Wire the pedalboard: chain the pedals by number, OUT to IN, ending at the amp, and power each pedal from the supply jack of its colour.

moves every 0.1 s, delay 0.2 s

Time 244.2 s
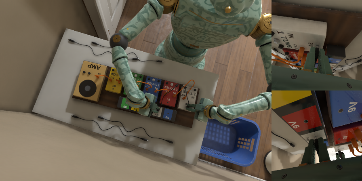C579 R525769271554581479535500594010e477728353 L568769275447582523460500408010e663726289

R501509501 L500511501
R501511501 L500512501
R501510500 L500513501
hold
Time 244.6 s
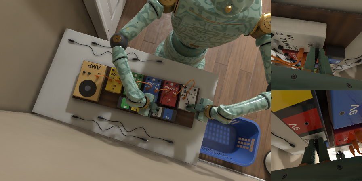C579 R525771271554581479536501593010e477729353 L568770275446581522461499408010e664727289

hold
hold
R500503501 L500504501
R500499501501500501518 L501500501500500498518
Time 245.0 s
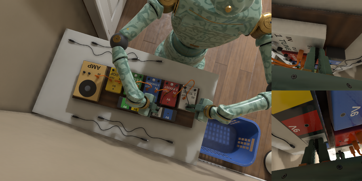C579 R525771271555581479536500593010e477729353 L568771275446581522461499408010e664728289

R500498501 L501499501
hold
hold
R499495501 L501495501
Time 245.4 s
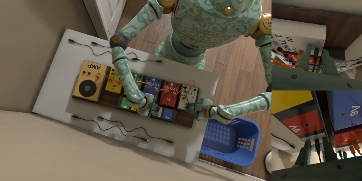C579 R525770271554581479536500593028e477729353 L568770275447582522461500408028e664727289

R495475502501500502500 L505474499500500499500
R491451504501500503500 L509451497499500497500e502467499
R492439505501499505500 L510439498498500496500e499458499
R493440504502499506500 L507439498498501495500e494458501
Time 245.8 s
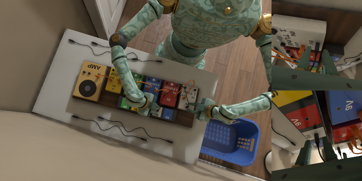C579 R522760272552583480536500593028e476722353 L570760274449583522461500408028e665720288

R495445502503500506500 L506445496498501493500
R494451501503499507530 L507451493496501490530
R492463501503498510500 L509464488494502486500
R490475499504497512500 L512475482493503483500
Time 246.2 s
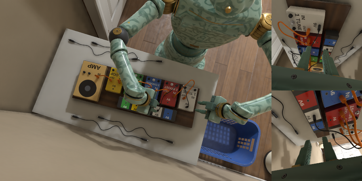C579 R519735273545588484535500594037e480706350 L573735272459589518460500408028e660702289

R487487497504496513500 L514487476491504480500
R486495496504496514500 L516495471488504477500
R485499497504496515500 L517498469487504475500
R485499497504495516500 L518498469487505475500
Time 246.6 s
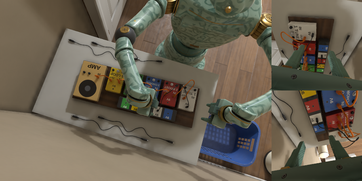C579 R514728272528596492530500595058e488697345 L579728261487599507455500411058e647690293

R485499497503495516500 L517499469486505475500
R485499496503496515500 L517500469486504476500
R484499496503496515500 L517499469485504476500
R486499497502496515500 L516499470486505477500
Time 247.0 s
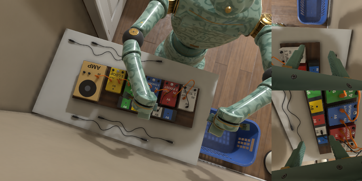C579 R507727271506600499523500597058e497693340 L586727247523597487449500414058e631688296

R492499499501497510500 L510500482491503486500
hold
R500499501
hold
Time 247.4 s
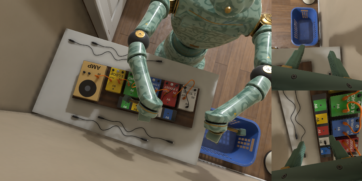C579 R503727270491600502519500598058e500692338 L591726239541587473445500416058e624690298

L500500500
hold
hold
B502498499
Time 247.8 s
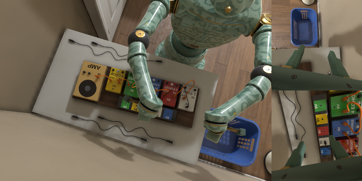C579 R503727270491600502519500598058e500692338 L591726239541587473445500416058e624690298

B505496497
L499500500500500499500 B507494496
B509493495
B511491494
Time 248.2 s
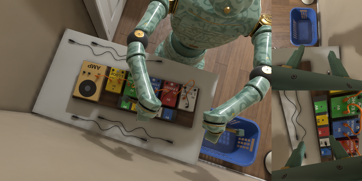C579 R500727269491600502519500598058e498692338 L587726238542587472445500417058e621690296

B513490493
B514489492
B515488491
B516487491
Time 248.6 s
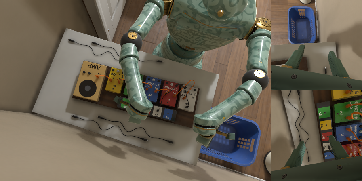C579 R491727268491600502521500598058e490692336 L578726234541587472443500418058e613690292

B517486491
B517486491
B517486491
B516487491
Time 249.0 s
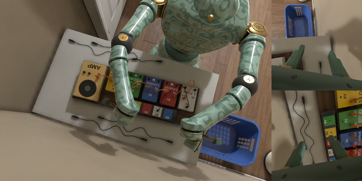C579 R479727266491600502524500597058e480692334 L565726230540587470441500420058e601690287

B515488491
B514489492
B513490493
B511491494
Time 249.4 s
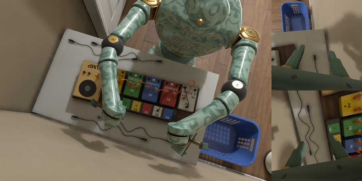C579 R468727264491600502527500596058e471692333 L553726226540587469438500421058e591690282

B509492495
B506495496
B504497497
L502499501
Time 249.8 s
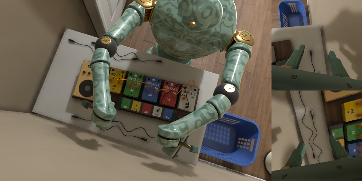C579 R461727264492600502528500596058e466692332 L545726224539587469437500422058e584690280

hold
hold
hold
hold
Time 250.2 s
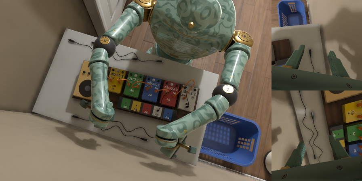C579 R460727264491600502529500596058e465692332 L545726224539587469437500422058e584690279

R500509501501500503500 L500522501496500495500
R500519502502500507500 L501544502492500490500
R500524502502500508500 L500553502490500487500
R500523503502500508500 L500552502490500488500
R500521504502500508500 L500551503491500488500
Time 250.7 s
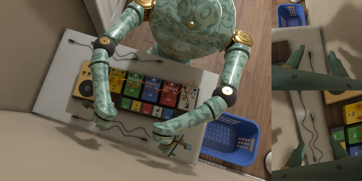C579 R460733264485599505528500596058e463695332 L545739225547580462437500422058e583697277

R500520503502500507500 L500550502492500489500
R500517501502500505500 L499548502493500491500
R500513501501500504500 L500545502494500493500
R501507502500500503500 L500542501496500496500
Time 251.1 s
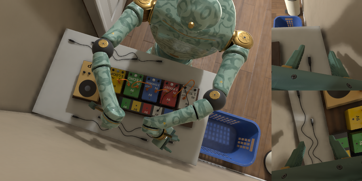C579 R460742265474596508528500596058e462699331 L545762225560564452437501422058e577711278

R501502502 L500536501
R500500501 L500522501
hold
L500500501
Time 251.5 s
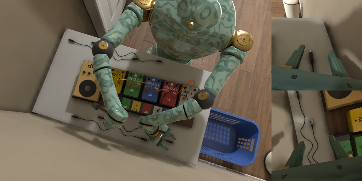C579 R460745265471595508528500596058e462700331 L545779226563559449437500422058e573723280

hold
L501499501500500500473
L502501501
L503503501
